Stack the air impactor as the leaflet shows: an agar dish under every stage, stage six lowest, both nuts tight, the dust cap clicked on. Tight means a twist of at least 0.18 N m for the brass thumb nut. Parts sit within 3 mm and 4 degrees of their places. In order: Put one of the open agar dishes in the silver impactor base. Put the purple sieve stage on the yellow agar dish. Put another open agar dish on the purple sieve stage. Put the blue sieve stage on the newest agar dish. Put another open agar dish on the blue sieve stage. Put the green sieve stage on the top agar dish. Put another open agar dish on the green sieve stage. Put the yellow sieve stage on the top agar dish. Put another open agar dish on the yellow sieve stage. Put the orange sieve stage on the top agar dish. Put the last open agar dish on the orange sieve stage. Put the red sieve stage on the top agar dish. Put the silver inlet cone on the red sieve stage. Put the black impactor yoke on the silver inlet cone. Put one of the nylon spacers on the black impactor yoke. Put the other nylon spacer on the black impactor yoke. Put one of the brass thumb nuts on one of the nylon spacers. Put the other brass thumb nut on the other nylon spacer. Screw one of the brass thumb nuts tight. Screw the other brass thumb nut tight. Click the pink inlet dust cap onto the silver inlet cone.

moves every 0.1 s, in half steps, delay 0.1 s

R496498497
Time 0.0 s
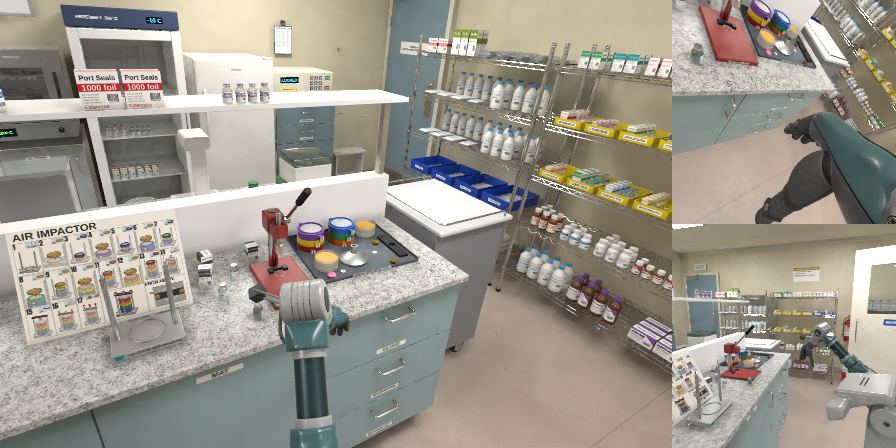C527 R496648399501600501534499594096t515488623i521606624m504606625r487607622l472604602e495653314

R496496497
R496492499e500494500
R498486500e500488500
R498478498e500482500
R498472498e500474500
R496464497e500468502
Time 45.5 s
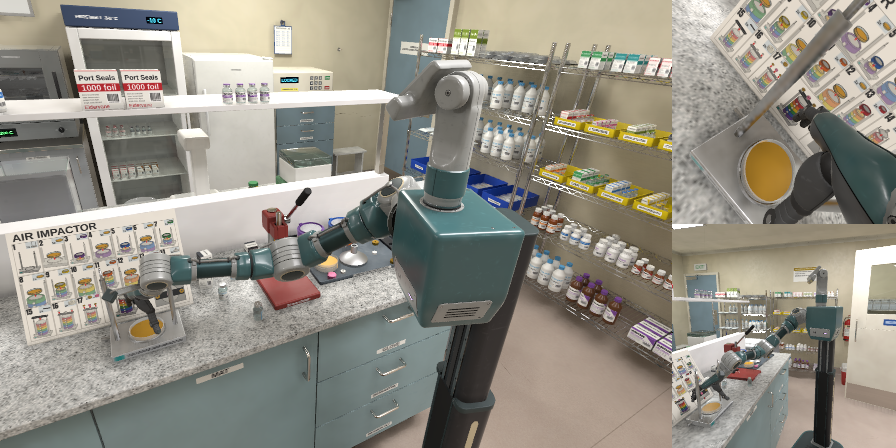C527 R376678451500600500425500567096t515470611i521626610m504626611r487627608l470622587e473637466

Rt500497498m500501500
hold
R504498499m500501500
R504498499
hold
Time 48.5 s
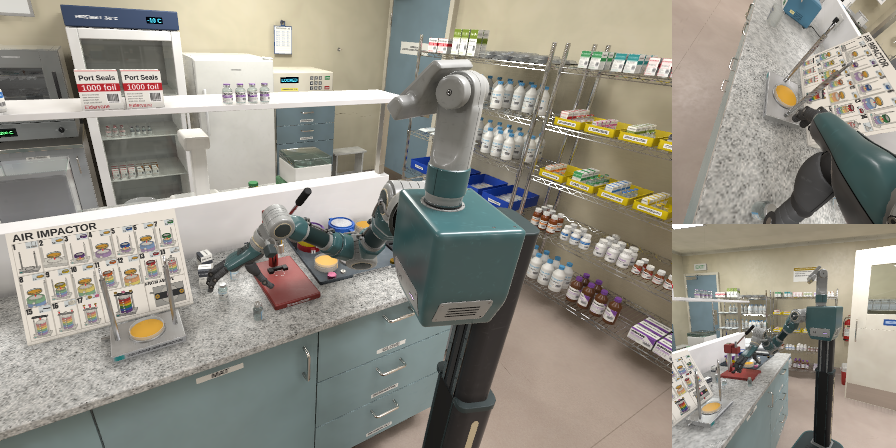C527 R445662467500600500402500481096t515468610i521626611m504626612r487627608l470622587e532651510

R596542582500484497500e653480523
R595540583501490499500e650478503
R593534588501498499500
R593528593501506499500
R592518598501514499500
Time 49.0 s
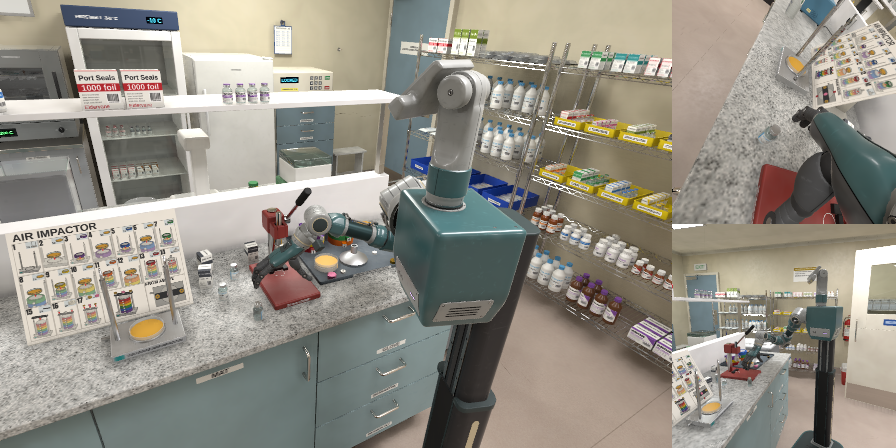C527 R468671487501600500404501473096t515468610i521626611m504626612r487627608l470622587e564647511

R589512601501522499500
R579504605501526499500
R568498611501528499500
R550490618501526499500e527494481
R533486624501522499500e493514493
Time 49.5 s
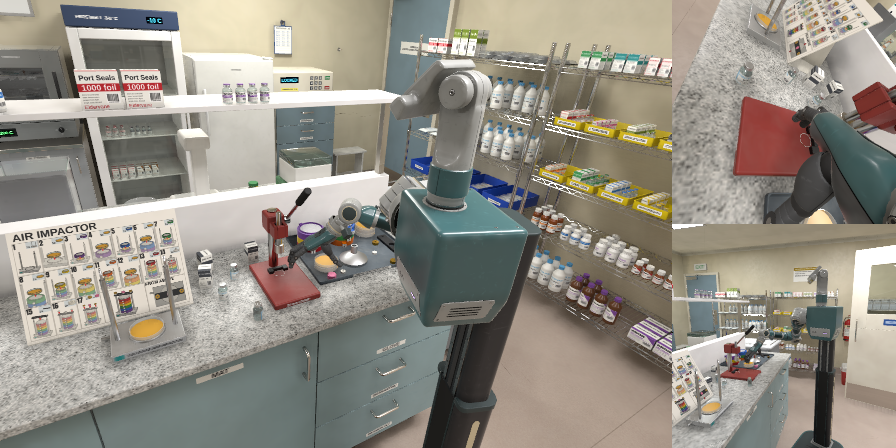C527 R489672516501600500400501494096t515468610i521626611m504626612r487627608l470622587e590639502

R513482627501518499500e472508520
R499478627501514499500
R485472628501510499500
R475472626501508499500
R469474623501506499500
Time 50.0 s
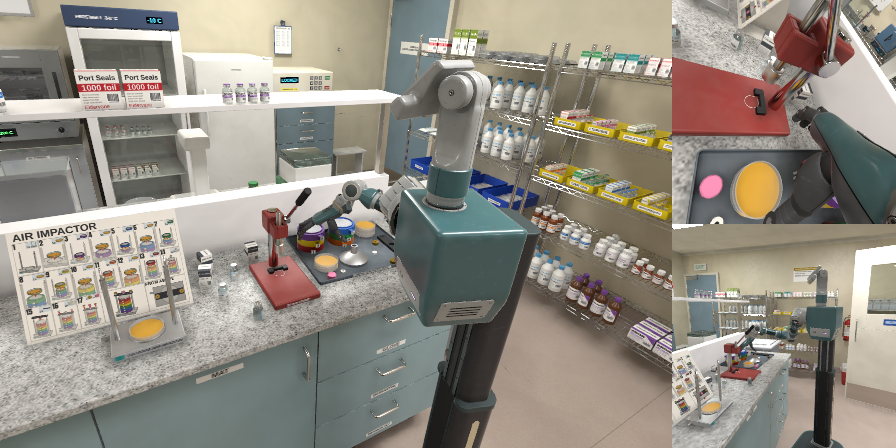C527 R490666554501600499400501508096t515468610i521626611m504626612r487627608l470622587e581636512

R468480616501506499500
R470490605
R474502592503504500500
R481518568
R488528544503502500500
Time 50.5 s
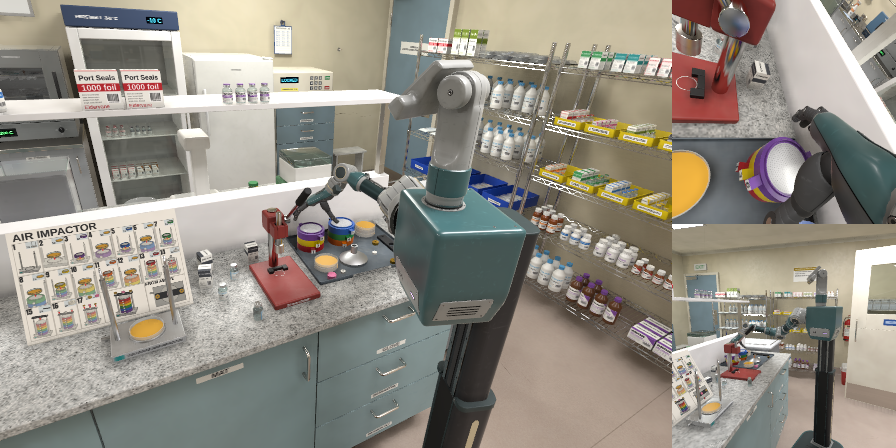C527 R483665581502600499401502512096t515468610i521626611m504626612r487627608l470622587e564630524

R495528520
R497520506
R499512499
hold
R500500497
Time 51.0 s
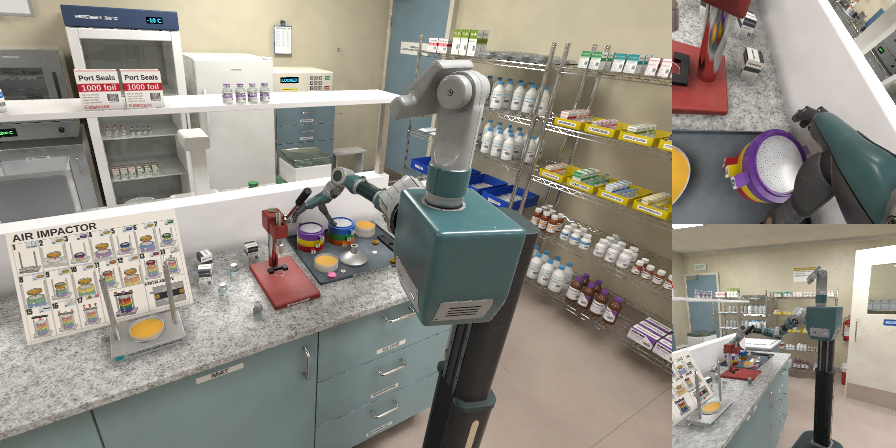C527 R482670584502600500401502512096t515468610i521626611m504626612r487627608l470622587e562630525

hold
hold
hold
R499498496
R498500493
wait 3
R497508500
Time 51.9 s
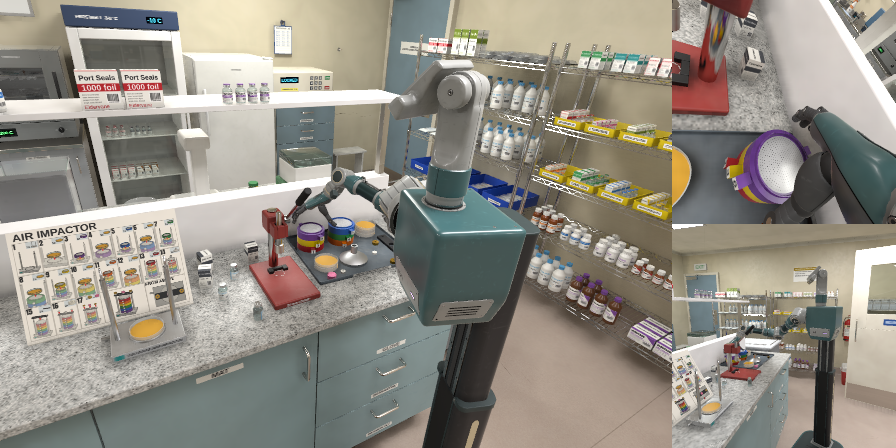C527 R482670584502600500401502512096t515468610i521626611m504626612r487627608l470622587e562630525

R494518500
R494530500
R496538499
R499532499
R500520497
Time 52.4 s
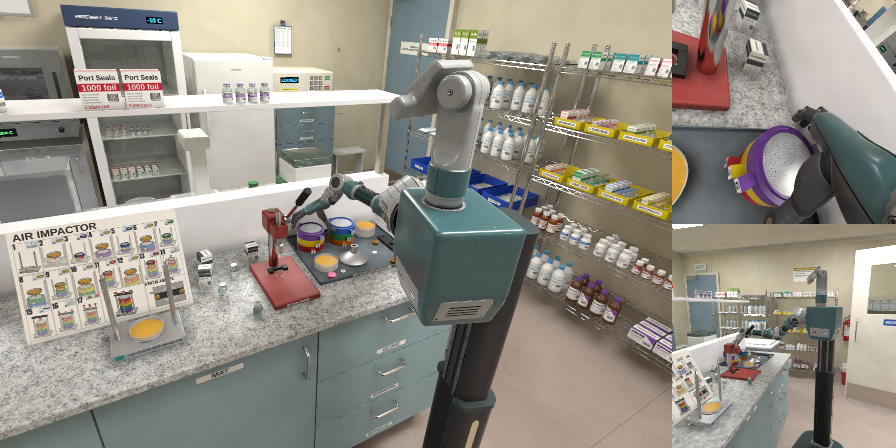C527 R481678584502600500401502512096t515468610i521626611m504626612r487627608l470622587e560633524

hold
hold
hold
Rt502502503i501498502m500499502r499499502
Rt503507506i502497502m500497502r498495503
Ri502495503m499495502r497495503
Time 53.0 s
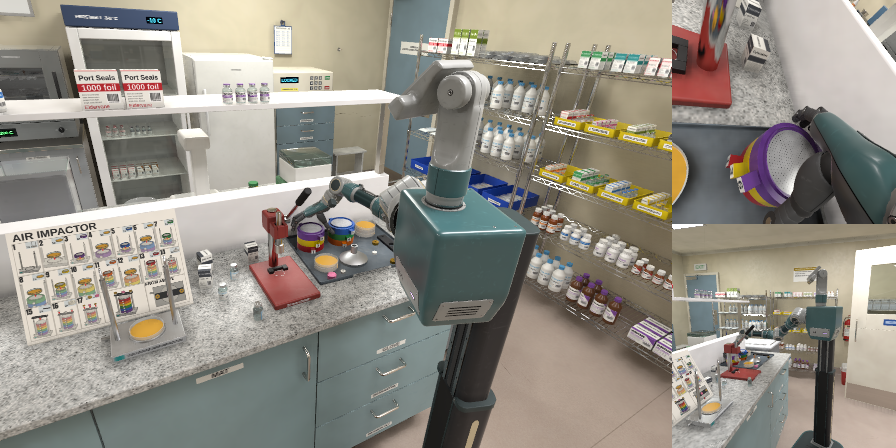C527 R481679584502600500401502512096t516469612i522625612m504626613r487627609l470622587e560633524

Rt503508505i503495503m498498502r497495503
Rt503511506i503495503m498495502r497495502
Rt502511506i503495503m500495502r497495502
Rt501511505i503495502m502495502r497495502
Rt498512504i503495502m502495501r497495502
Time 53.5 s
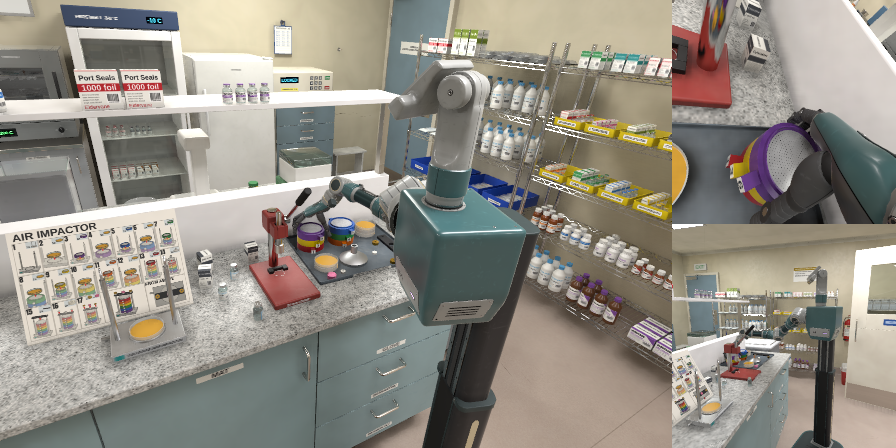C527 R481679584502600500401502512096t520485622i526616617m503618616r482617613l469622587e560633524

Rt496512504i502495502m501495501r498495502
Rt496513503i502495502m500495501r498495502
Rt496513502i501495501m500495501r499495502
Rt493513502i501495502r499495502
Rt493513501i502495501r500495502
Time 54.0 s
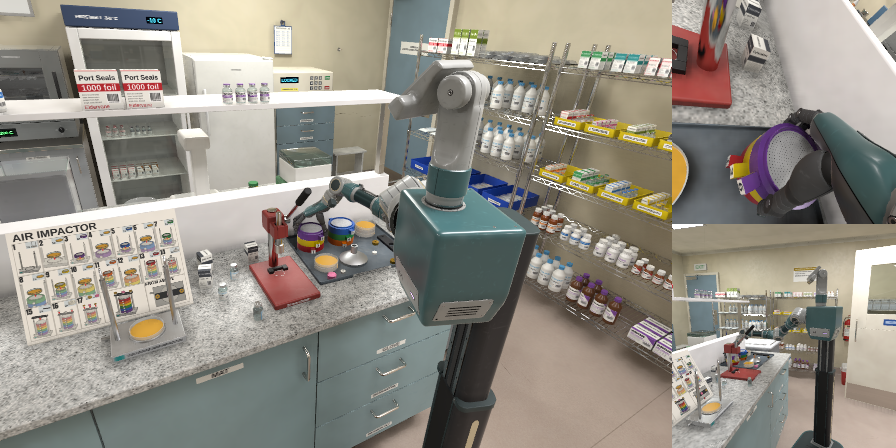C527 R481679584502600500401502512096t515497625i529611618m504616616r481612616l469622587e560633524

Rt493514501i502495501r499495501
R501496499t495514501i501495501m500496501
R501494499t496510501m500495501
R500492497t498510501i499498501
R500488497
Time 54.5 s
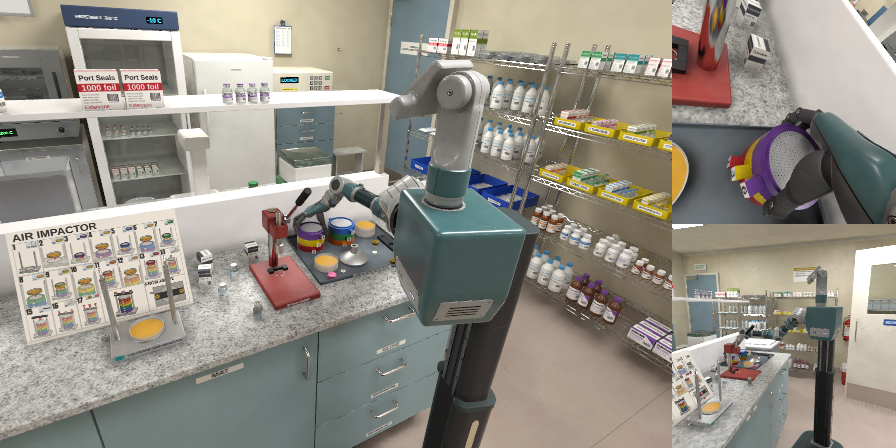C527 R481678584502600500401502512096t509498625i532608619m503616616r480611615l469622587e560633524

R500484497
R500478494
R503468489500498500500
R511456466500494500500
R517448439500492500500e541496489
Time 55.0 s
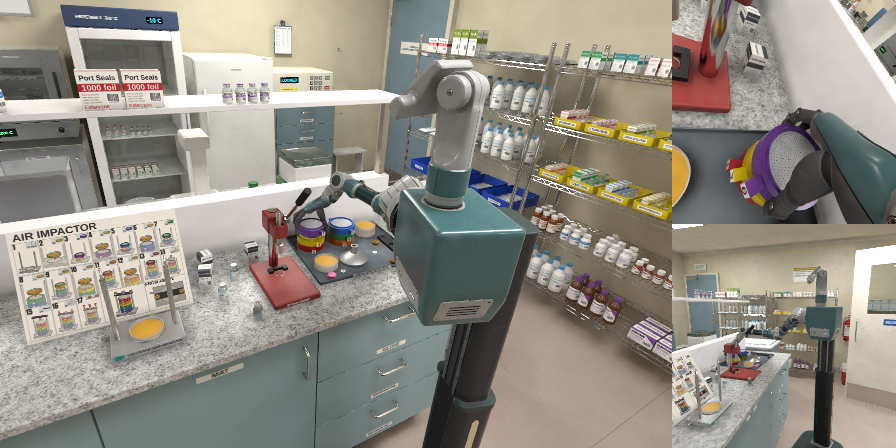C527 R481673583502600500401502511096t509498624i531609619m503616616r480611615l469622587e561632524

R528460405500488500500e559508474
R536480382500484500500e567518459
R538500372499482501500e567526448
R535512369499482501500
R525518368499482499500
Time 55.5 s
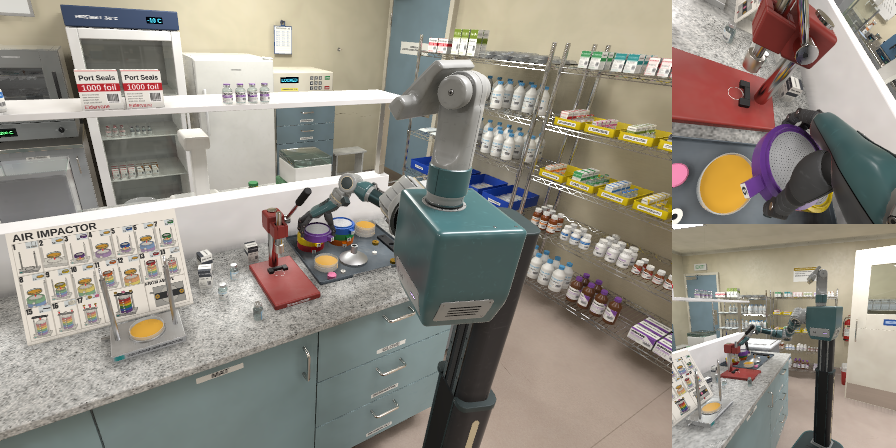C527 R490668552501600501400501496096t509498624i531609619m503616616r480611615l469622587e581637512

R514516365499482499500
R497516366497480500500
R481514367497482500500
R460510372499482499500
R440506378500484500500
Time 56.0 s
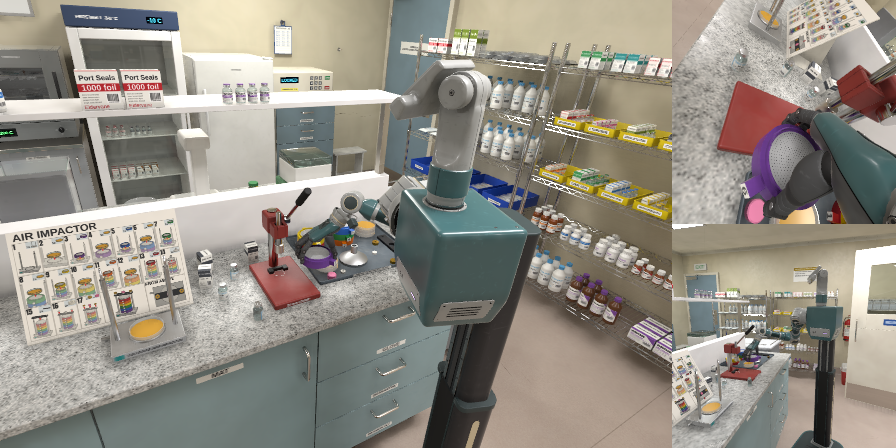C527 R488672518502600501402502480096t509498624i531609619m503616616r480611615l469622587e587641502

R425502385499488501500
R418500389499490501500
R414500394
R411500397500500500500
R408500399500506500500e383538506
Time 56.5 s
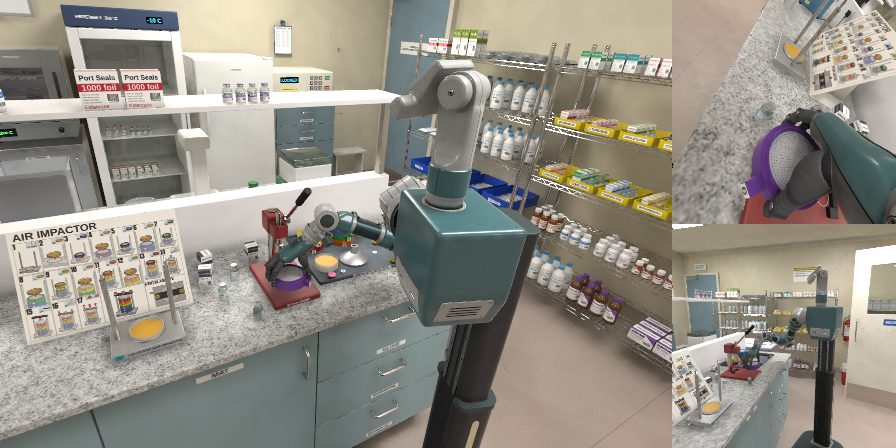C527 R467673489502600501404502474096t509498624i531609619m503616616r480611615l469622587e566648509

R407498401500508500500e377542489
R405498402499512501500
R404498404499516501500
R405498402499520501500
R405498402501522501500
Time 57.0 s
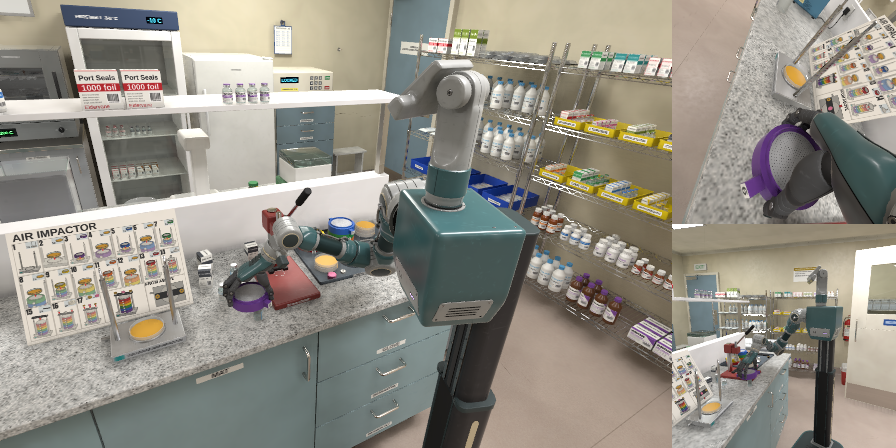C527 R444673467503600500401503485096t509498624i531609619m503616616r480611615l469622587e538657504

R408496402501522501500
R409496401500522503500e398518398
R414496399500526503500e406508392
R415494398499528501500
R411494402500528500500
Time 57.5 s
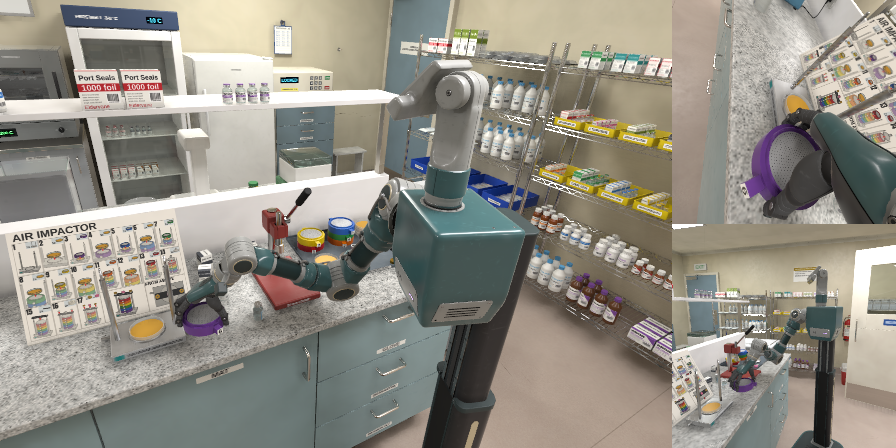C527 R416672438502600500401502510096t509498624i531608619m503616616r480611615l469622587e504661474

R408496411501528501500e412464412
R407498438500526503500e417450445
R406502476500522503500e426446470
R414508528499516501500e445454494
R425510566499508501500
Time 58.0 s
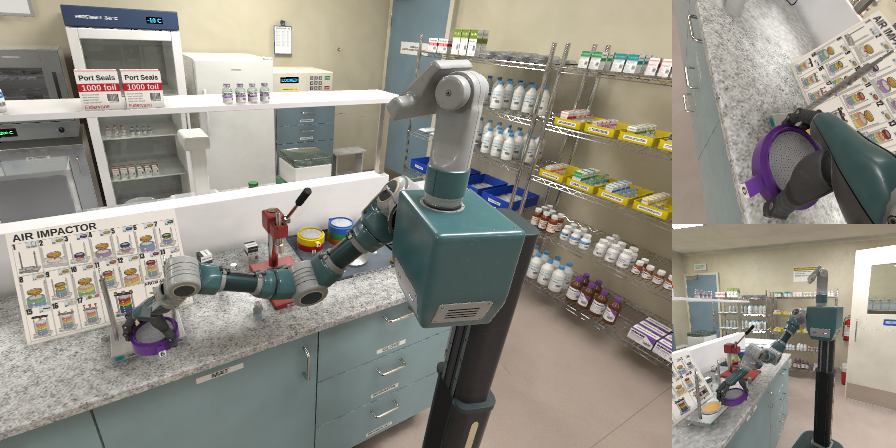C527 R393672426502600500405502530096t509498624i531608619m503616616r480611615l469622587e486652460

R440514584499504501500
R454518581
R467522568
R477522550
R488522527
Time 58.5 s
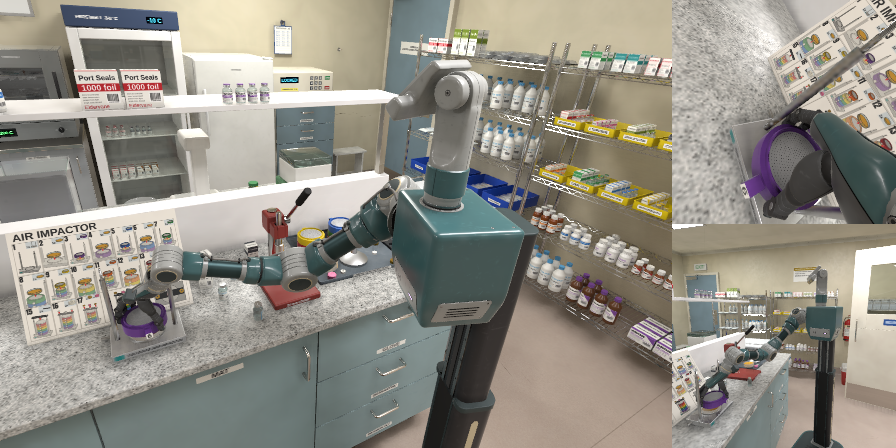C527 R379677445502600500405502532096t509498624i531608619m503616616r480611615l469622587e479645465

R497518511r500496501
R501508504t497511501
hold
Rt496511501
Ri500497501m500496501
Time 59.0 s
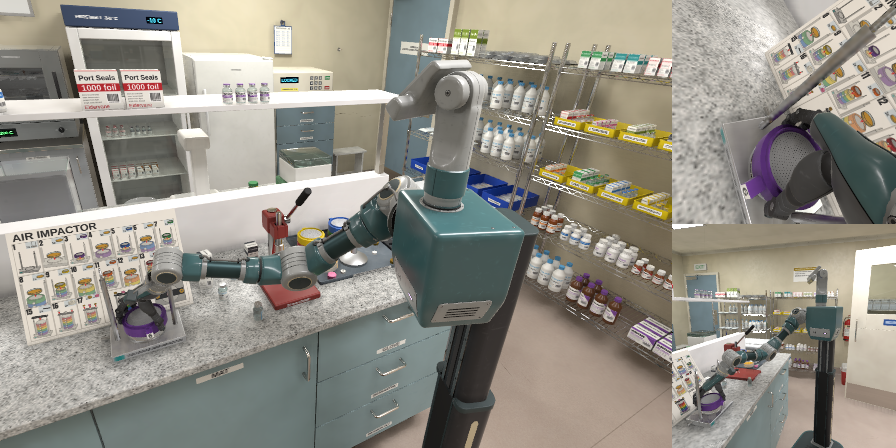C527 R377680448502600499405502532096t508499624i531608619m503616616r480612615l469622587e479644466

hold
hold
R504498499
R506496500
R506496500
hold
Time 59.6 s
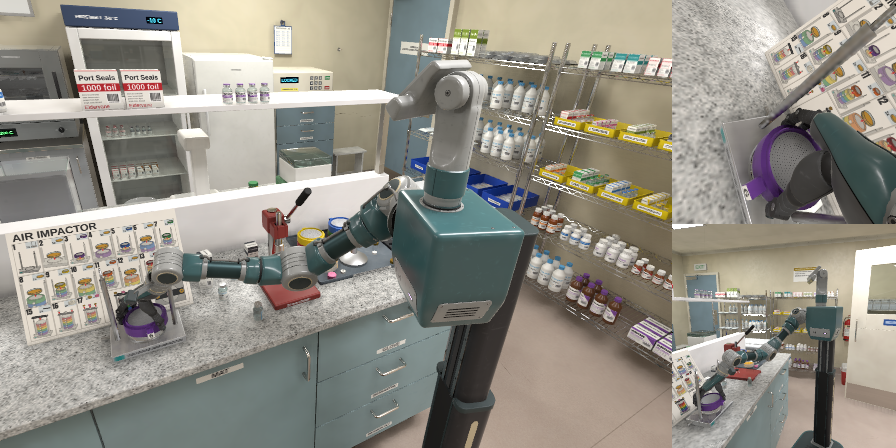C527 R378680448502600499405502532096t506499624i532608619m503616616r480612615l469622587e479645466

hold
hold
R501498496501502501500
R500502494501506501500
R500506494500510503500
R500508494500512503500
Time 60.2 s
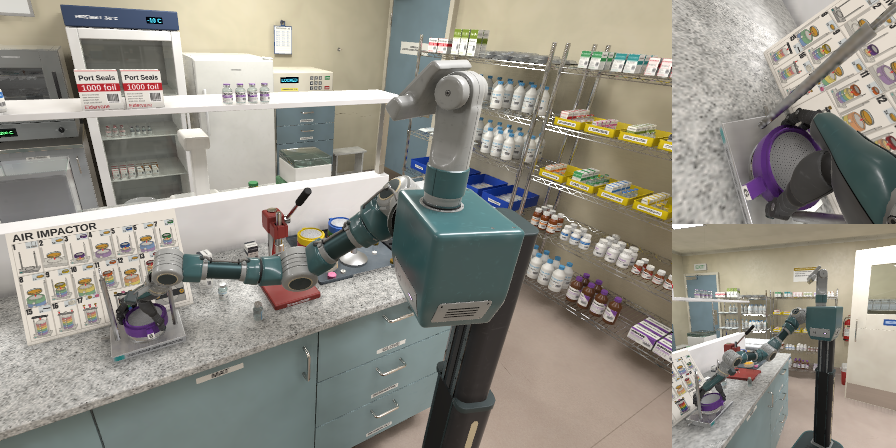C527 R377681448501600500406501535096t506499624i532608619m503616616r480612615l469622587e479645465

R501508493499510501500
R500506494500506500500
R503506497
R504506499501502501500
R504504499
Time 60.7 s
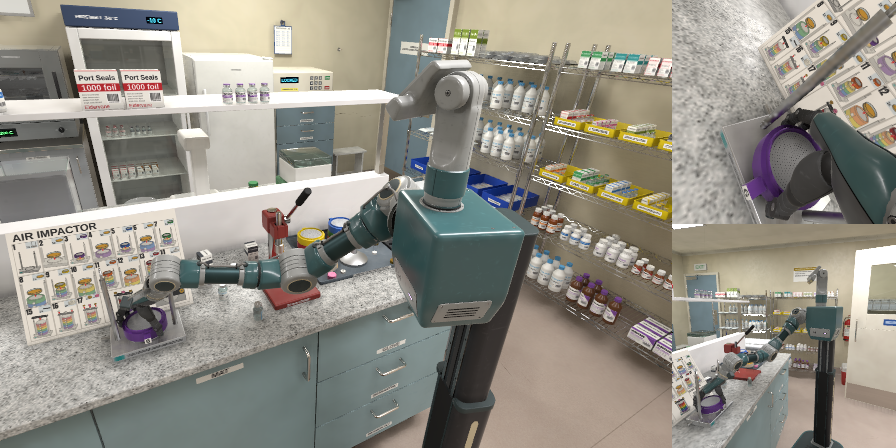C527 R377683447500600499409501541096t506499624i532608619m503616616r480612615l469622587e479645463

R503504500
R501504499
R503504497
R503502497
R504504499
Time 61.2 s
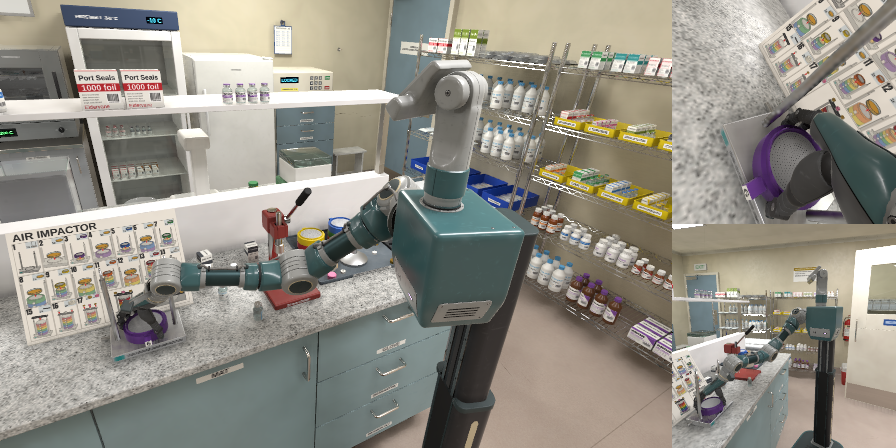C527 R377685447500600499409500541096t506499624i532608619m503616616r480612615l469622587e480645463

R503504500
R503504500
R503504497
hold
R501496499
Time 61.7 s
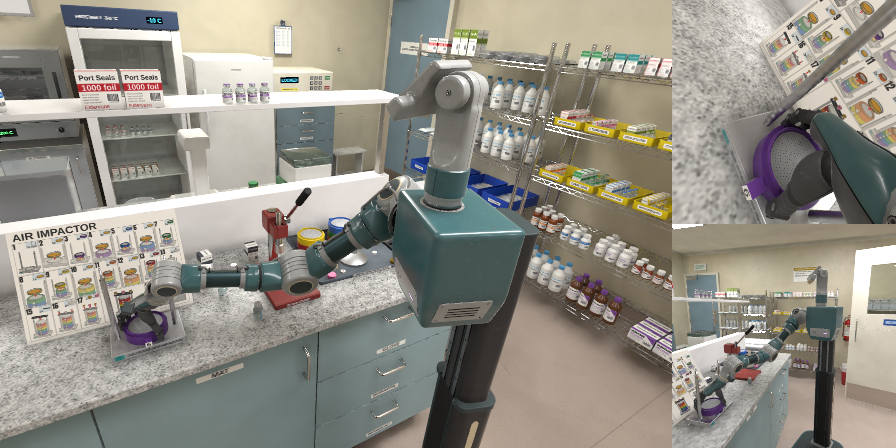C527 R377687447499600499409500541096t506499624i532607619m503616616r480612615l469622587e480646463

hold
R503498500
hold
R504498499
hold
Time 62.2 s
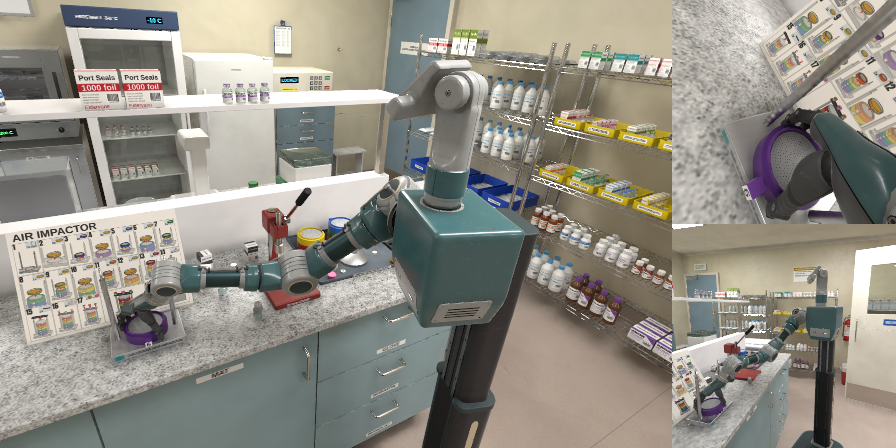C527 R377687447500600499409500541096t507498624i532607619m503616616r480612615l469622587e480646463

Rt501507501i500499500m500497500r500497501l501500500
Rt500502500m500499500r500499500l501500500
Rt500499500i500501500m500501500r500501500l500501499
Rt499498499i500502499m500502499r500502499l500501498
Rt499498499i500503498m500502498r500503498
Rt498499499i500503498m500503498l500501499
Rt501492497i498511494m500508494r501509494
Rt504478491i494514493m501509495r503509495l501501499
Rt507473486i494515492m501508495r504508496l502501499
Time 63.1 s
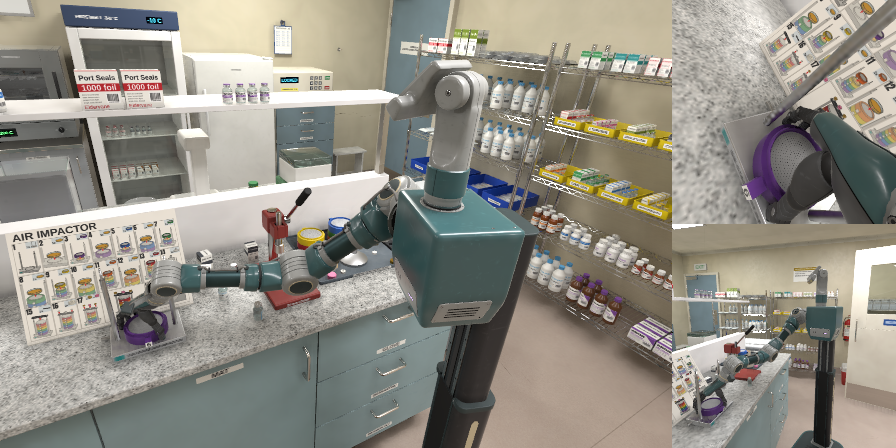C527 R377687447500600499409500541096t506492622i531616615m503623612r481619611l468624585e480646463

Rt507477487i493510495m501505498r505508495
Rt505488490i494506496m500503499r504507496
hold
R501496499t502503503i497496503m500497503r502497503l501496505
R496484501t501511509i499490509m500491508r501490509l502491509
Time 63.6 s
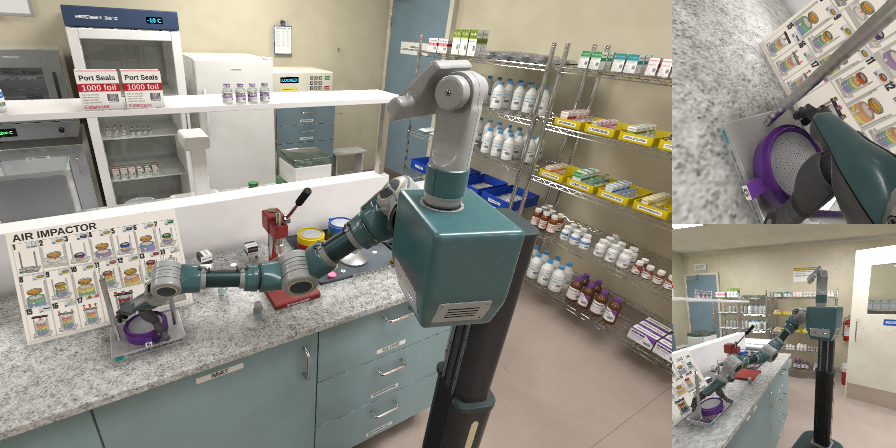C527 R377687447500600499409500541096t514465607i522629608m504630608r487630605l469625584e480646463

R492472503i500489509m500488509r500488510l502489511
R493458502t500509507i500488509m500488509r500488509l501490509
R503454491t500505504m500488508r500492505l501492507
R519458463t500504502i500494503m500496503r500494504l500496503
R540470433t500503502i500495503m500495503r500496503l500497502
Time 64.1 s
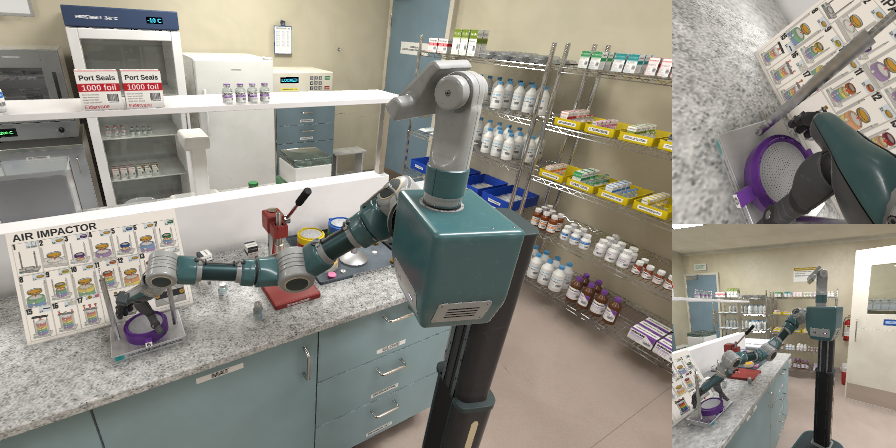C527 R375679447500600499409500541096t515478618i521615619m504615620r488615617l472611597e478643463

R555480409t500505502m500498501r500497502e511516480
R567486406t500502501i500497501m500497501l500499501e513516487
R578492428501504499500t500495497i500499500m500499500e523524494
R590494468499506499500t500501501
R601496517499510499500i500501500e558548526
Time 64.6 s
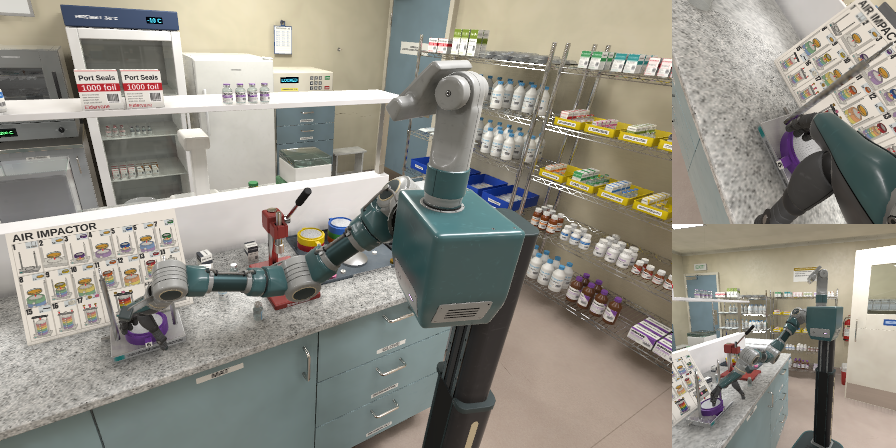C527 R390674427499600500409499542096t515481620i521609622m504610623r488611620l472608599e482648459

R604498559500514497500e570548543
R600500586501516499500
R595500600501516499500t500501500
R591500605501518499500
R592500603500520497500
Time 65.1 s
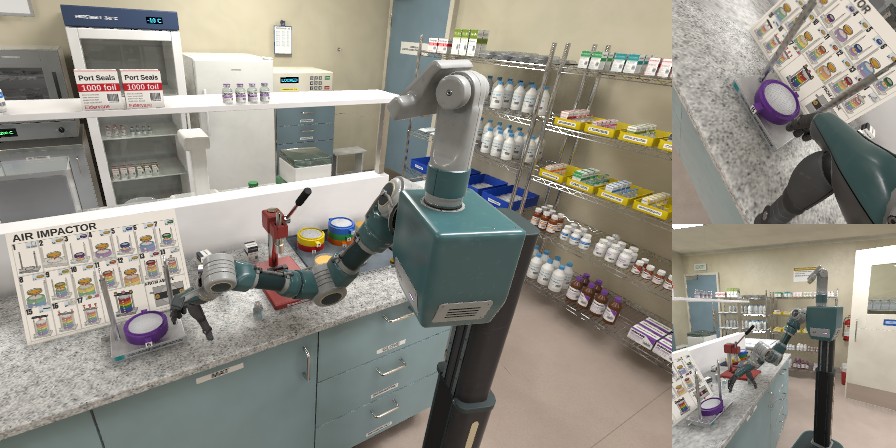C527 R416673442499600499415499553096t515484621i521610622m504610623r488611620l472608600e500660472

R595500600500522497500
R598500598501524499500e584506565
R598500595501526499500e589500561
R600500595501528499500e593496554
R600500595501530499500
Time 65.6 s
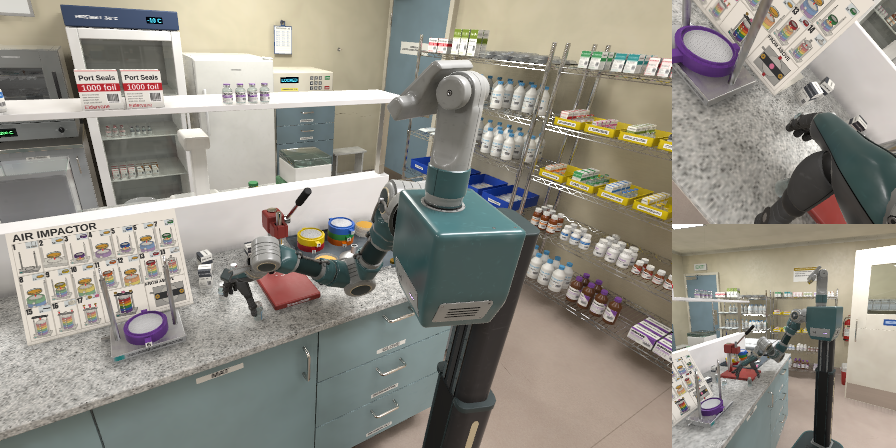C527 R440673468499600499428500569096t515484621i521610622m504610623r488611620l472608600e523663489

R600500595501532499500
R599498596501530499500
R596496599503526497500
R592494603503522497500
R588492605503520500500e608466515
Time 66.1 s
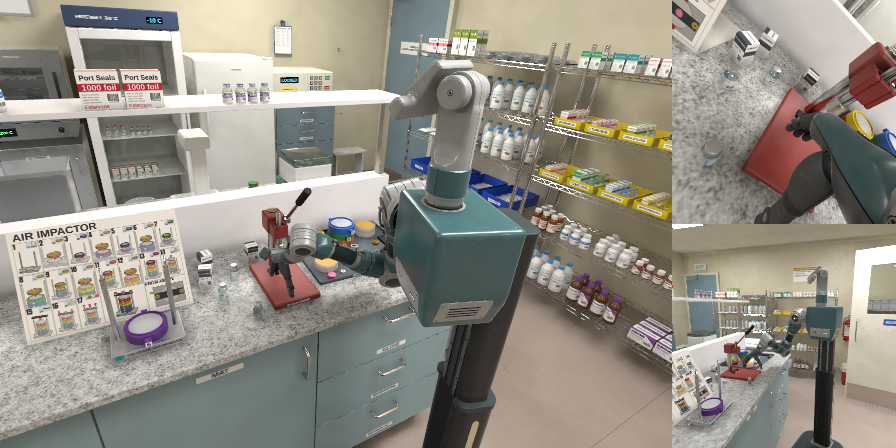C527 R466673493499600499448501585096t515484621i521610622m504610623r488611620l472608600e551660497

R584490609503516500500e603462508
R579488611501514499500e593462501
R574486613501512499500e579464499
R570486615503508500500
R567486615501506501500
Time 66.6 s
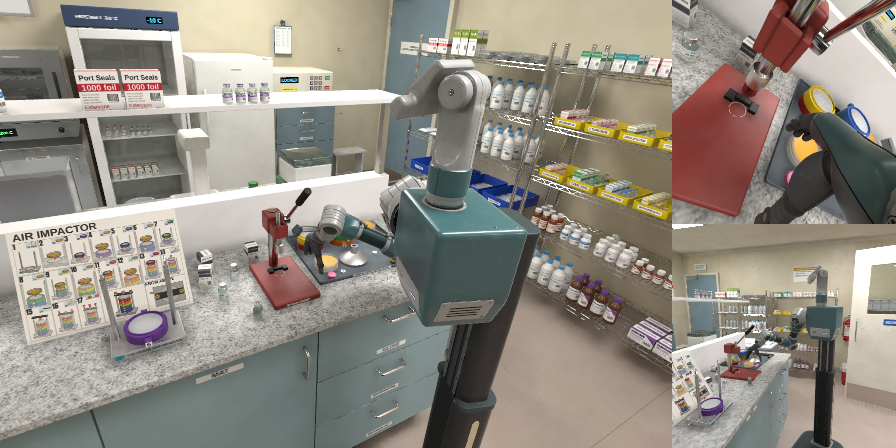C527 R488671522500600499460501592096t515484621i521610622m504610623r488611620l472608600e576651499

R564486615
R563488616
R563488616503502500500e528466514
R561490618e523466519
R558490618503500500500
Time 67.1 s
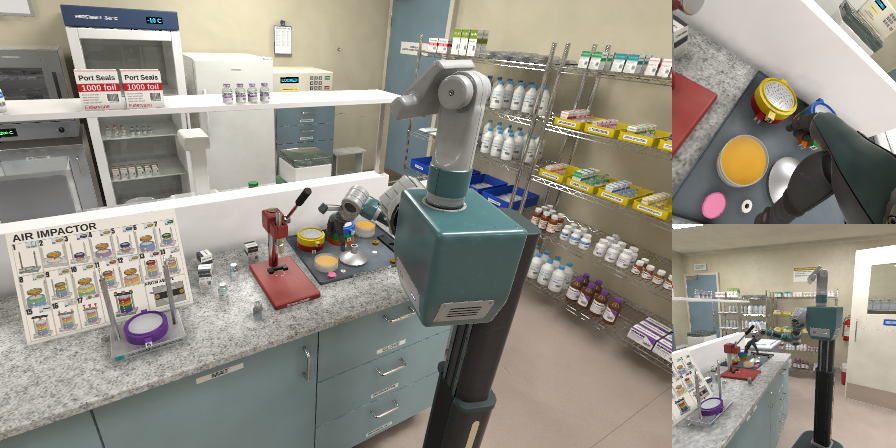C527 R507667557500600499463501593096t515484621i521610622m504610623r488611620l472608600e589641500

R558492618503496500500
R558494618e489482528
R555496618501496499500e479482536
R551498619500494500500e462492539
R550504618503492500500e453492543
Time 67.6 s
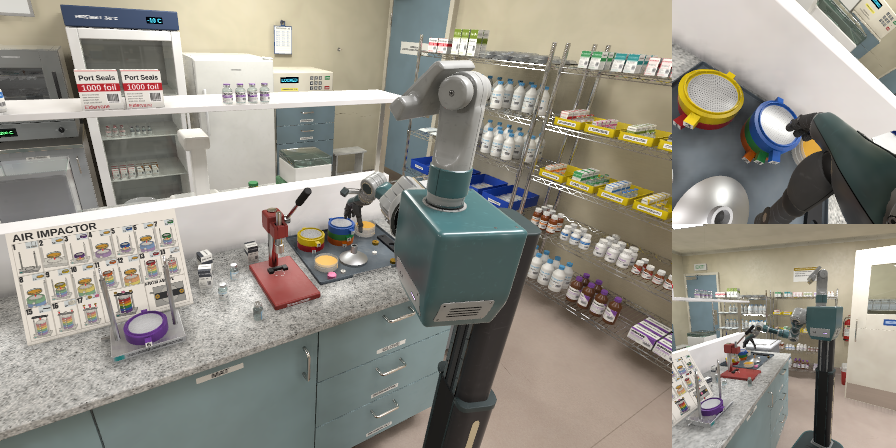C527 R521666586500600499460501592096t515484621i521610622m504610623r488611620l472608600e588636506

R548512611503492500500
R544520596
R536528577501496499500
R525536555
R515538534503498500500
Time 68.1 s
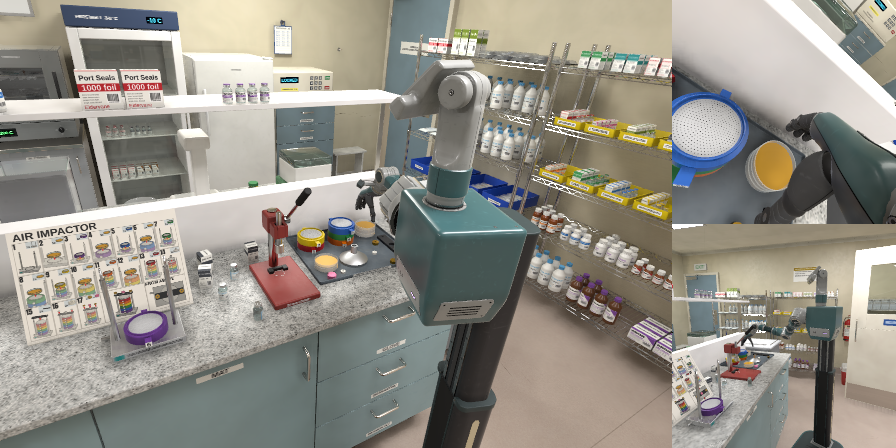C527 R534670616499600499455501589096t515484621i521610622m504610623r488611620l472608600e576630519

R504532513
R499520501
hold
R497502497
hold
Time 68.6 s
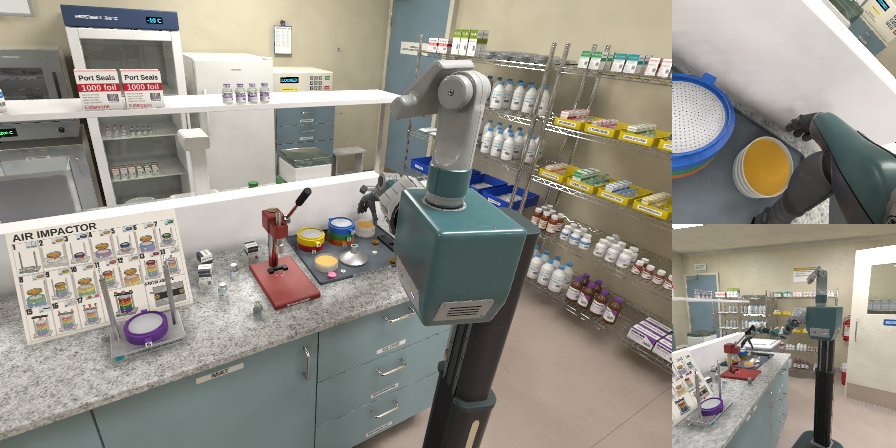C527 R536676620499600500454500589096t515484621i521610622m504610623r488611620l472608600e574631520

hold
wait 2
R496498496
R494498494
hold
hold
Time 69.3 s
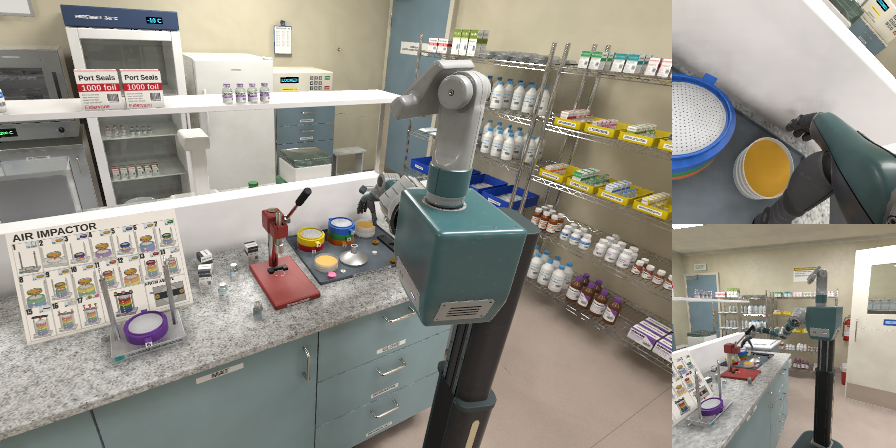C527 R535676620499600500454500589096t515484621i521610622m504610623r488611620l472608600e574631520

hold
R496508499t500504502i500496502m500497502r500495502l500495503
R493516499t500509504i500490504m500491503r500489502l500491505
R491526497t500511503i500488503m500489502r500487502l501491506
R494532497t500511502i500490502m500489501r500489500
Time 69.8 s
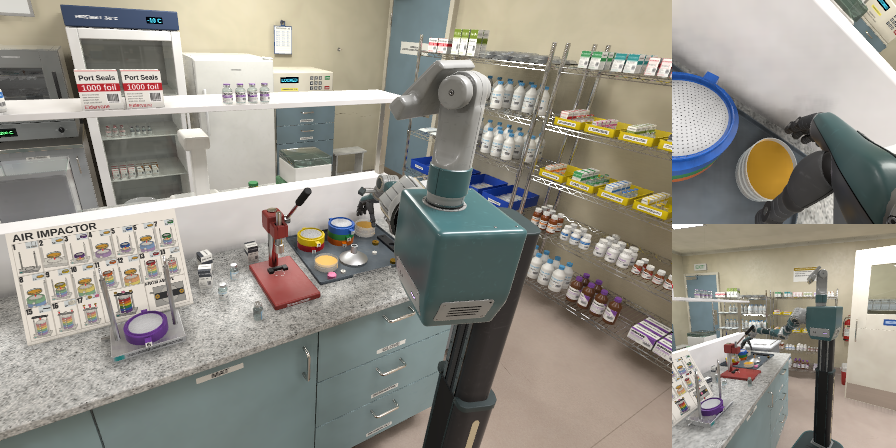C527 R534680620499600500454500589096t515491624i521601625m504602625r488601622l472601604e572632520

R497528497i500494500m500495500r500495500l500497502
R497516497t500502500i500496500m500495500r500495500l500496502
Rt500499500i500496500m500495500l500497501
R499500496t500502500i500501500
Rt500507501i500498500m500501500r500497500l500497501
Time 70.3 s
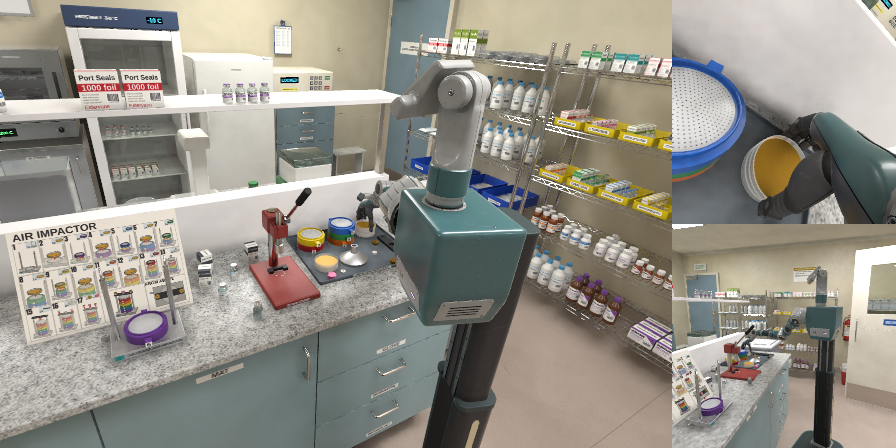C527 R534684620499600500454500589084t515496624i521594625m504595625r488593622l472594607e571633520

Rt500515501i500494501m500500501
Rt500518501i500491501m500497500
R497496497t500516501m500495500
R497488497i499490501m500493500r500498500l500499501
R497476497m500494500
R499470496r500497500
